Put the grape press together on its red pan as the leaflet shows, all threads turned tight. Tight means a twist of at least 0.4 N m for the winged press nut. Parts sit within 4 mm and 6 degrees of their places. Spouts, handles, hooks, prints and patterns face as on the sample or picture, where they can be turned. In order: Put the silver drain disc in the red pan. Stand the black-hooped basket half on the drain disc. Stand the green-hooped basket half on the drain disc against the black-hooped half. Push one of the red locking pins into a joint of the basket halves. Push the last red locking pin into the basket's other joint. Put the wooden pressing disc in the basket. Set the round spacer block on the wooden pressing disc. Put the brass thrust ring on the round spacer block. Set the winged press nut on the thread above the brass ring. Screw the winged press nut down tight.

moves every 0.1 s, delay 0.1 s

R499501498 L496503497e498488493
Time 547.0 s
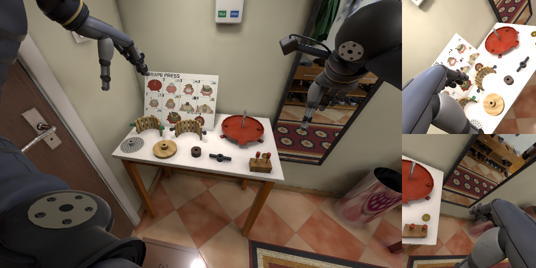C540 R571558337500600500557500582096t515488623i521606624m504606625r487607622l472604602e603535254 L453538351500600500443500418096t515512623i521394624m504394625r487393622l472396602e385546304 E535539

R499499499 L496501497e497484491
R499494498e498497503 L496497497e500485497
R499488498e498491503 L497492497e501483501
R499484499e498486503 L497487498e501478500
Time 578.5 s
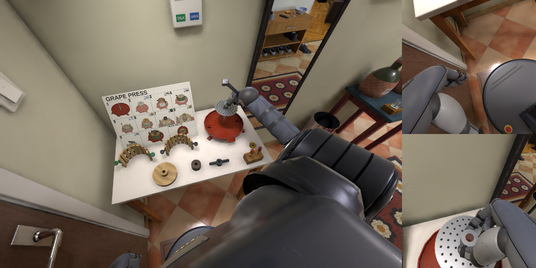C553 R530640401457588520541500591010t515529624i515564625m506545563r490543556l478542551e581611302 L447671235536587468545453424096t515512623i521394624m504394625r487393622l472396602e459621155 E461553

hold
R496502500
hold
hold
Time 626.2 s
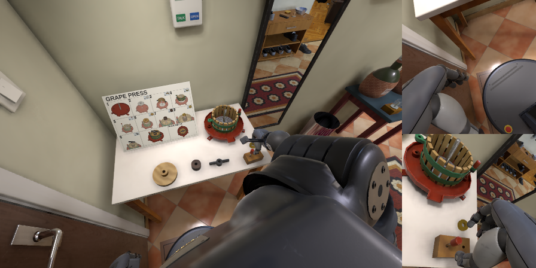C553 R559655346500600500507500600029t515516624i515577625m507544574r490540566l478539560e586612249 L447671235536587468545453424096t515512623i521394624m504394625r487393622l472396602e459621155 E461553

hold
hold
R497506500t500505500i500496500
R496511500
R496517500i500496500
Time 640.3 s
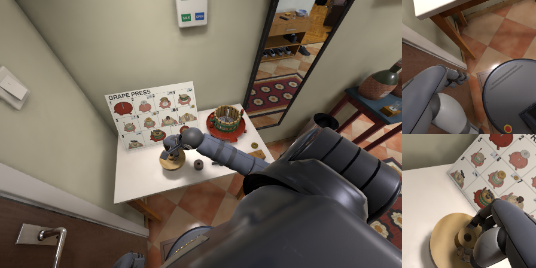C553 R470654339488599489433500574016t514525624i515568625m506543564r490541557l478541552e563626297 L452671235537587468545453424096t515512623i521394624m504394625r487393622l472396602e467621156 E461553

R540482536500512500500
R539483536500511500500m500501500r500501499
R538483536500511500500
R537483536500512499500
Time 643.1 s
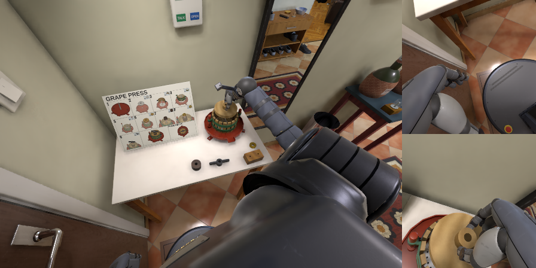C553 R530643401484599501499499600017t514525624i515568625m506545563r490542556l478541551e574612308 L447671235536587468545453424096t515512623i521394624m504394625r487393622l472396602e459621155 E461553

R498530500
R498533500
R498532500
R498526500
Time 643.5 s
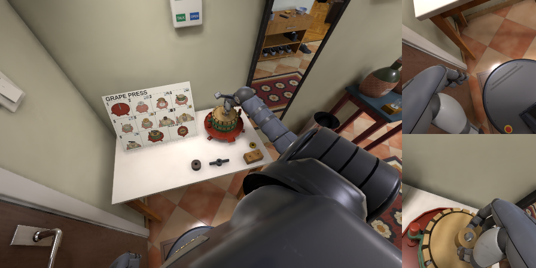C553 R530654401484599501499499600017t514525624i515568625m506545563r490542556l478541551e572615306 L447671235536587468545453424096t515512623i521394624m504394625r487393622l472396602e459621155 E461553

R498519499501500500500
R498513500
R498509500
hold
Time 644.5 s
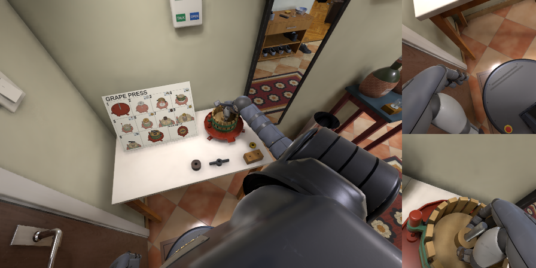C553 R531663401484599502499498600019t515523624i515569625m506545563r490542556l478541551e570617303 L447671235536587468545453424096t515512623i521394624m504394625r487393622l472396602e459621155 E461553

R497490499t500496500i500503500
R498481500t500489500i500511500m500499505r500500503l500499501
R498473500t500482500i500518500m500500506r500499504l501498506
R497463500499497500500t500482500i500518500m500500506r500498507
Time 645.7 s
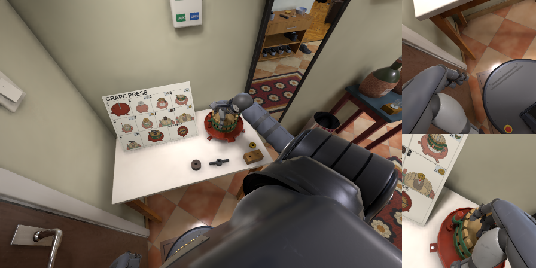C553 R517647379482598497476498597053t515500624i515593625m506544574r490541565l478539559e578616297 L447671235536587468545453424096t515512623i521394624m504394625r487393622l472396602e459621155 E461553

R472526458498491501500
R472527458499491501500
R472526458499492501500
R472525458499492501500
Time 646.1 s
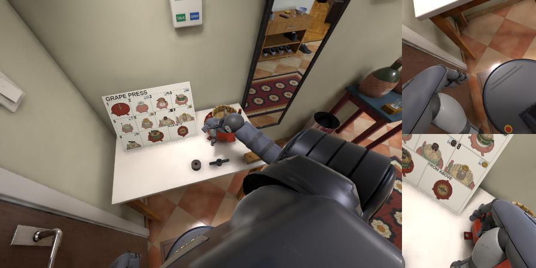C553 R504659359482598494462499592053t515500624i515593625m506544574r490540566l478539560e575622283 L447671235536587468545453424096t515512623i521394624m504394625r487393622l472396602e459621155 E461553

R473525460499492500500
R476522465499492500500
R481518471499494501500
R486514480499496500500
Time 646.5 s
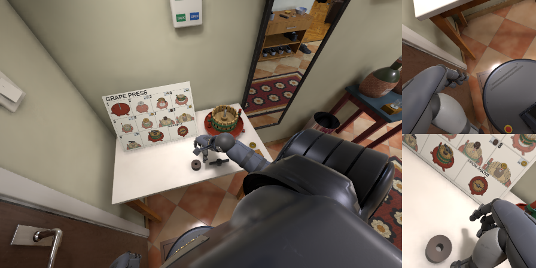C553 R495667344482598491453500588053t515500624i515593625m506544574r490540566l478539560e573624276 L447671235536587468545453424096t515512623i521394624m504394625r487393622l472396602e459621155 E461553

R490509488500497500500
R495505494
hold
hold
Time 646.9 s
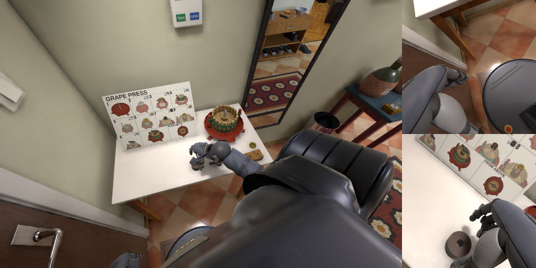C553 R491671338482598490449499586053t515500624i515593625m506544574r490540566l478539560e571625273 L447671235536587468545453424096t515512623i521394624m504394625r487393622l472396602e459621155 E461553

hold
hold
hold
R499503500
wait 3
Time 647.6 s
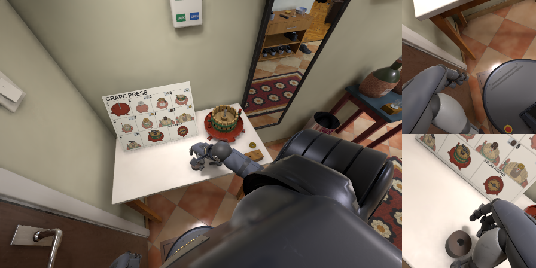C553 R491671338482598490449499586053t515500624i515593625m506544574r490540566l478539560e571625273 L447671235536587468545453424096t515512623i521394624m504394625r487393622l472396602e459621155 E461553

R498506500t500505500i501496500
R498512500
R498518500t500505500i500495500
R498522500t500505500i500495500
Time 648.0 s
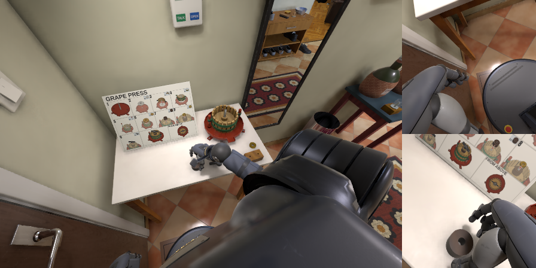C553 R491674338482598490449500586047t515504624i515590625m506544574r490540566l478539560e571626272 L447671235536587468545453424096t515512623i521394624m504394625r487393622l472396602e459621155 E461553

R498520500i500495500
R499514500t500504500i500495500
R499508500t500504500i500495500
Rt500504500i500495500
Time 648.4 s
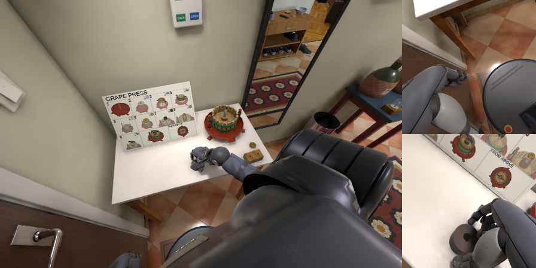C553 R491680338482598490449499586039t515509624i515583625m506544574r490540566l478539560e570626271 L447671235536587468545453424096t515512623i521394624m504394625r487393622l472396602e459621155 E461553

Rt500504500i500495500
Rt500503500i500495500
Rt500503500i500495500
Rt500504500i500495500
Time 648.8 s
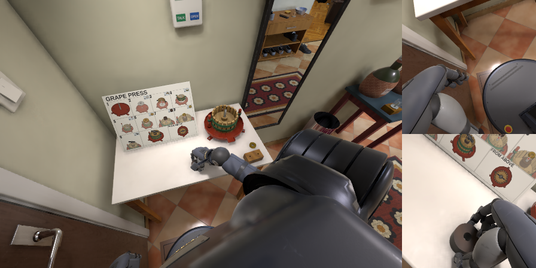C553 R491680338482598490449499586032t515514624i515577625m506544574r490540566l478539560e570626271 L447671235536587468545453424096t515512623i521394624m504394625r487393622l472396602e459621155 E461553

Rt500504500i500498500
Ri500495499
Rt501512499i501488498m500500498r500501498l501500498
Rt501519497i502481496m500500497r500500497
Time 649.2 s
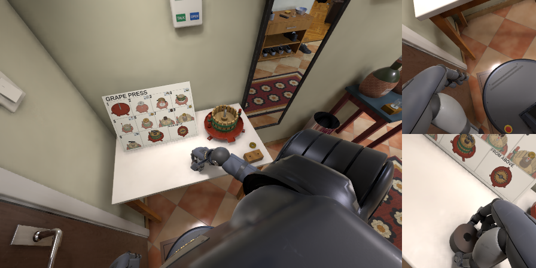C553 R491680338482598490449499586029t515515625i515575625m506544574r490540566l478539559e570626271 L447671235536587468545453424096t515512623i521394624m504394625r487393622l472396602e459621155 E461553

Rt501520496i502481495m500500497l501500497
R498497500t501522496i502479495m500500497r500500497
R499490500499501500500m500500497r500500497l501500498
R500479502499503500500m500500497r500500497l500500498
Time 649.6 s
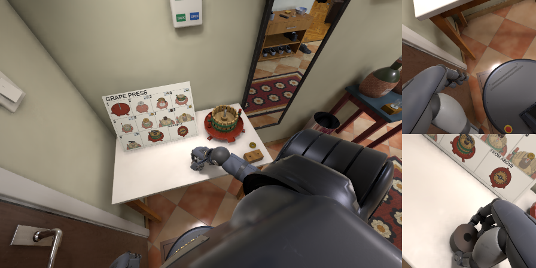C553 R491679338482598490449500586027t515516625i515573625m506544570r491540562l479539556e570626271 L447671235536587468545453424096t515512623i521394624m504394625r487393622l472396602e459621155 E461553

R502471505500505500500m500500497r500500497l500500498
R508466516500507499500
R515465528500509499500m500500497r499501498l500501498
R520467536500510500500
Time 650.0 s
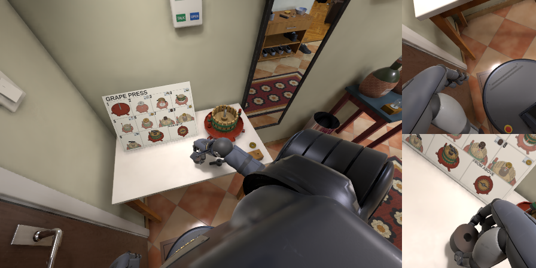C553 R495665343481598491457500590027t515516625i514573625m506544566r491540559l479540554e571626273 L447671235536587468545453424096t515512623i521394624m504394625r487393622l472396602e459621155 E461553

R522470538500510500500
R522471539500510500500m500501498r500501498l500501498
R522472540500510499500
R523474540499510499500
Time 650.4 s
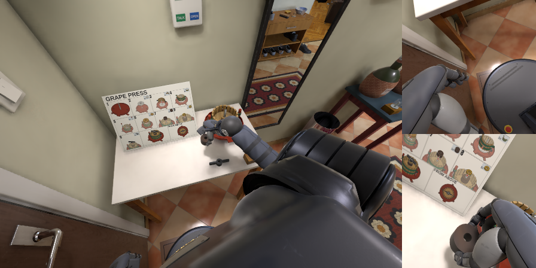C553 R505651359479598494471499596027t515516625i514573625m506545563r490541557l478541552e573623283 L447671235536587468545453424096t515512623i521394624m504394625r487393622l472396602e459621155 E461553

R524476541499510500500t500522495r500502499e518482521
R525481544500510500500
R525485545500510499500
R525490545500510500500
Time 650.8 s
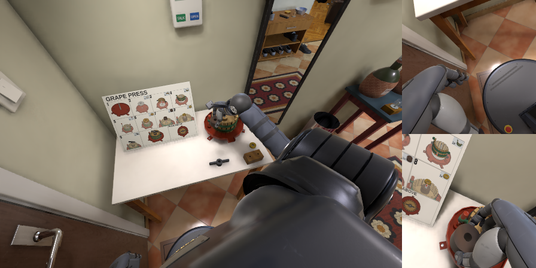C553 R517641378479598497486500599027t515517624i514573625m506545563r490543555l478541551e575618295 L447671235536587468545453424096t515512623i521394624m504394625r487393622l472396602e459621155 E461553

R525496544500510500500
R522502539500509499500
R517505533500507499500
R511506522500505500500
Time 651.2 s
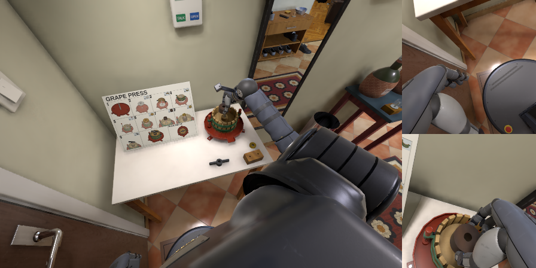C553 R528639396479598500500500600027t515517624i514573625m506545563r490543555l478541551e574614305 L447671235536587468545453424096t515512623i521394624m504394625r487393622l472396602e459621155 E461553

R506505513501503500500
R502504506
R499503502500501499500
Rt500521496
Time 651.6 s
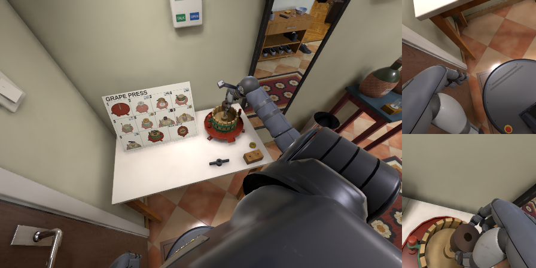C553 R531640401479598501503500600027t515517624i514573625m506545563r490543555l478541551e573614307 L447671235536587468545453424096t515512623i521394624m504394625r487393622l472396602e459621155 E461553

hold
hold
hold
R497501499
hold
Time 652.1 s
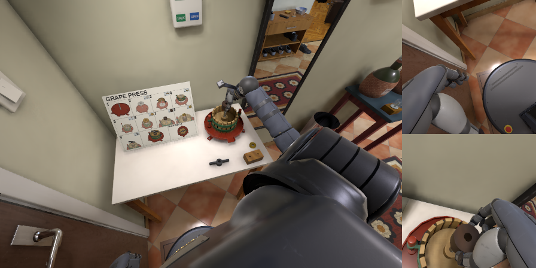C553 R531640401479598501504500600027t515517624i514573625m506545563r490543555l478541551e572614308 L447671235536587468545453424096t515512623i521394624m504394625r487393622l472396602e459621155 E461553

R497501500
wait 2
R497505500
R497509500
R497512500
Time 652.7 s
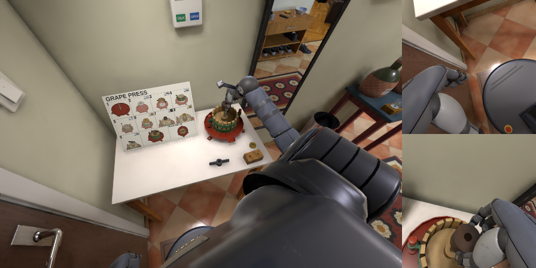C553 R531640401479598501504500600027t515517624i514573625m506545563r490543555l478541551e572614307 L447671235536587468545453424096t515512623i521394624m504394625r487393622l472396602e459621155 E461553

R497512500
R497514500
R498517500
R498521500
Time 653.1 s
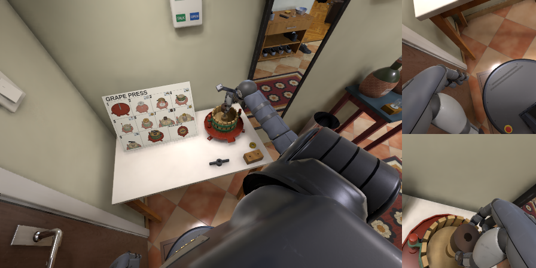C553 R531645401479598501504500600027t515517624i514573625m506545563r490543555l478541551e571615306 L447671235536587468545453424096t515512623i521394624m504394625r487393622l472396602e459621155 E461553

R498524500
R498522500
R498518500
R498513500
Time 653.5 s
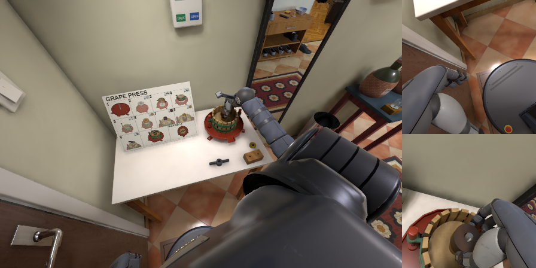C553 R531654401479598501504500600027t515517624i514573625m506545563r490543555l478541551e570617304 L447671235536587468545453424096t515512623i521394624m504394625r487393622l472396602e459621155 E461553

R498509499
R497505499
hold
hold
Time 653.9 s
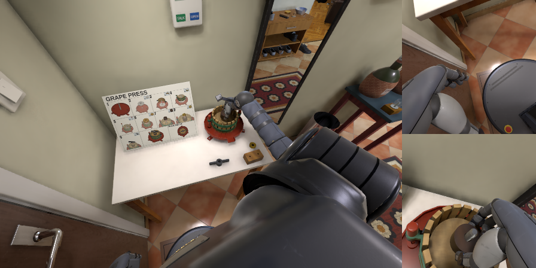C553 R531657401479598501504500600027t515517624i514573625m506545563r490543555l478541551e569618303 L447671235536587468545453424096t515512623i521394624m504394625r487393622l472396602e459621155 E461553

Rt499521496i504479495
Rt499516497i503484497
R498501500t500505499i500494499
R498500500t501499500i498501500
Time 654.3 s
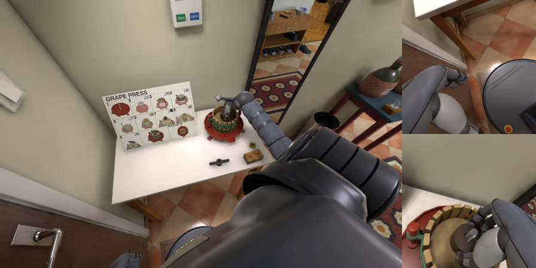C553 R531657401479598501504500600027t514517624i516574625m506545563r490543555l478541551e569618303 L447671235536587468545453424096t515512623i521394624m504394625r487393622l472396602e459621155 E461553

Rt501498500i499502500
R498500500t501497500i500503500
R498496500t500496500i500504500
R498490500t500491500i500511500m500499505r500498504l500500503
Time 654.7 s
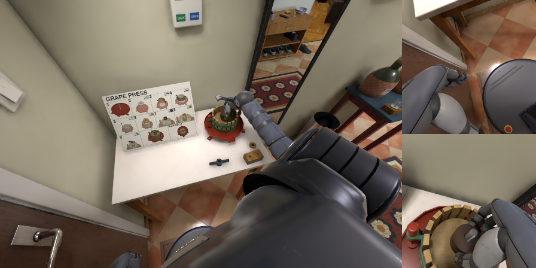C553 R531656401479598501504500600032t515514624i514576625m506545563r490543555l478541551e569618303 L447671235536587468545453424096t515512623i521394624m504394625r487393622l472396602e459621155 E461553

R498481500500503499500t500493500m500499506r500499503l500499503
R500474498500506498500t501496500i501506500m500500506r500498506l501498506
R512480486499512497500m500500506r500499504l500499503
R526491473499517496500m500500505l500500503
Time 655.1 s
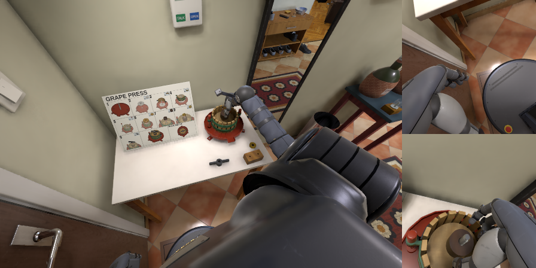C553 R531648401480598503509499600044t515506624i514587626m506544569r490541560l478540555e570617304 L447671235536587468545453424096t515512623i521394624m504394625r487393622l472396602e459621155 E461553

R533502466499518495500r500500502l500500502
R536510464499517495500m500500502r500500502
R536515465499516495500r500500502
R535519466498516495500r500500502l501500501e516502458
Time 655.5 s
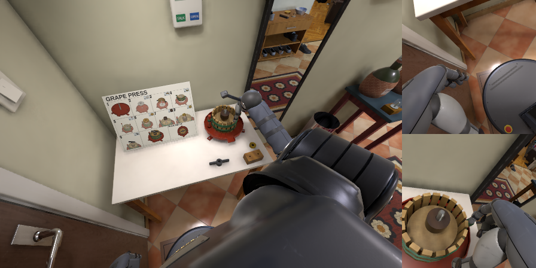C553 R545647388487599506533498594044t515506624i515587626m506544574r490541563l478540558e574620292 L447671235536587468545453424096t515512623i521394624m504394625r487393622l472396602e459621155 E461553

R533524467497517495500e511501461
R530530470497518495500e504503464
R525538475497518495500r500500501e497505470
R519543480497517495500e492506478
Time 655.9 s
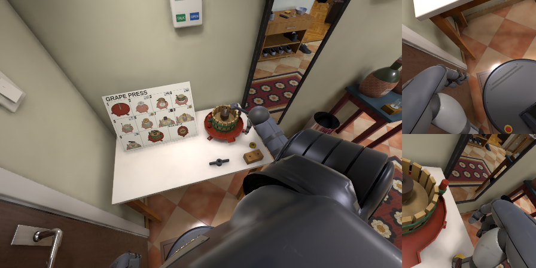C553 R561656374495600506556498583044t515506624i515587626m506544574r490541565l479540559e575623277 L447671235536587468545453424096t515512623i521394624m504394625r487393622l472396602e459621155 E461553

R511541487498515496500l500499501e491506487
R505535493498511497500
R501525497499507498500
R499516498499505499500
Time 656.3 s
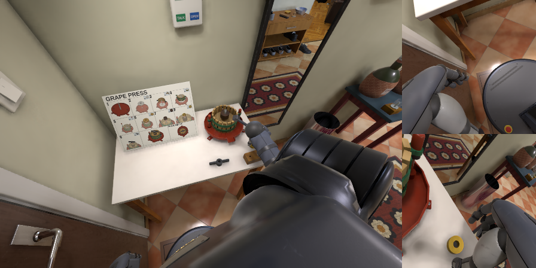C553 R567672368501600503573497569044t515506624i515587626m506544574r490540566l479539560e569627271 L447671235536587468545453424096t515512623i521394624m504394625r487393622l472396602e459621155 E461553

R499508499
hold
R498502500
hold
Rt500504500i500497500
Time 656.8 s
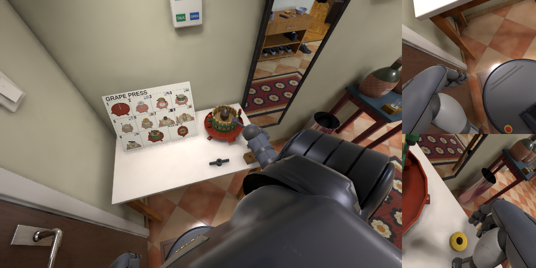C553 R568676367502600502576497565044t515506624i515587626m506544574r490540566l479539560e567628271 L447671235536587468545453424096t515512623i521394624m504394625r487393622l472396602e459621155 E461553

R498503500t500505500i500496500
R498507500t500505500i500496500
R499511500t500504500i500496500
R499514500t500504500i500495500
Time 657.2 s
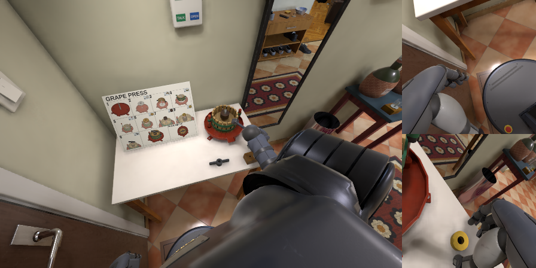C553 R568679367502600502576497565037t515511624i515582626m506544574r490541566l479539560e566628271 L447671235536587468545453424096t515512623i521394624m504394625r487393622l472396602e459621155 E461553

R498512500i500495500
R498508500t500504500i500495500
R498504500500500499500t500504500i500495500
Rt500504500i500495500
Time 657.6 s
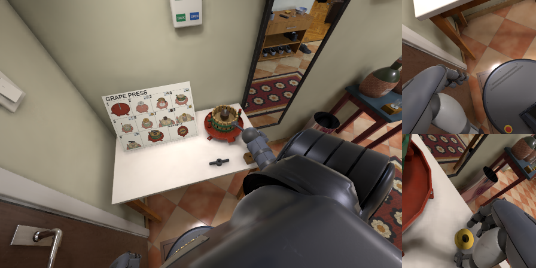C553 R568682367502600502576497565030t515515624i515576626m506544574r490541566l479539560e565628271 L447671235536587468545453424096t515512623i521394624m504394625r487393622l472396602e459621155 E461553

Rt500504500i500494500
Rt500504500i500494500
Rt500504500i500494500
Rt500505500i500494500
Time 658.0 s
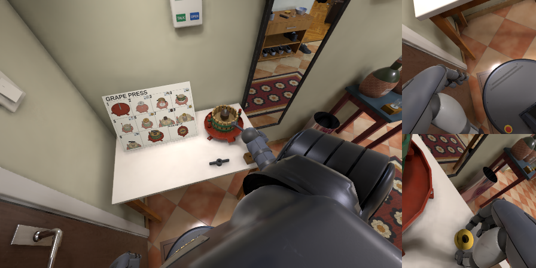C553 R568682367502600502576497565022t515518624i515569626m506544574r490541566l479539560e565628271 L447671235536587468545453424096t515512623i521394624m504394625r487393622l472396602e459621155 E461553

Rt500505500i500494500
Rt500502500i500498500
Rt500507499i501493498m500500499r500500499l500501499
Rt501513498i502487496m500500497r500500497l501500497
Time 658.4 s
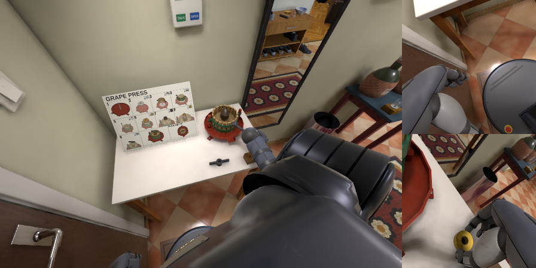C553 R568682367502600502576497565020t515520625i515566626m506544574r490540566l479539560e565628271 L447671235536587468545453424096t515512623i521394624m504394625r487393622l472396602e459621155 E461553

Rt501519496i502483494l501500497
R499497500m500500497r500500497l501500497
R499491500500498500500t501520496i502483495m500500497r500500497l501500497
R498480501500494500500t502520495m500500497
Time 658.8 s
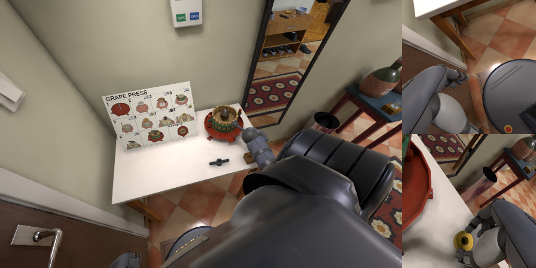C553 R568681367502600502575497566018t515521625i515564625m507544571r491540562l479539556e565628271 L447671235536587468545453424096t515512623i521394624m504394625r487393622l472396602e459621155 E461553

R497469501500490500500m500500497r499500497l500500498
R495458502500484500500e536481498
R492452505500480499500t502518496i503482494m500500497r500501497l500501498e541476503
R484454513500478499500
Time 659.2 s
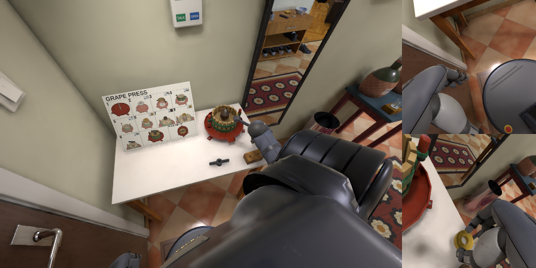C553 R567665368502600503562496578017t515522624i515565626m507544567r490540559l479539554e573625270 L447671235536587468545453424096t515512623i521394624m504394625r487393622l472396602e459621155 E461553

R475460521499477500500m500500497r500501498l500501498
R468465528499477500500
R464470531500478500500
R462475532500478500500m500501498r500501499l500501499e513480535
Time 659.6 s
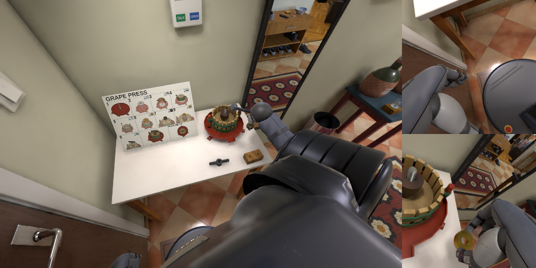C553 R557648377502600504533496594017t515522624i515565626m507544564r490541557l479540552e582617281 L447671235536587468545453424096t515512623i521394624m504394625r487393622l472396602e459621155 E461553

R462479533500478501500
R461486534500478501500
R460494534500479500500
R464501531500481500500
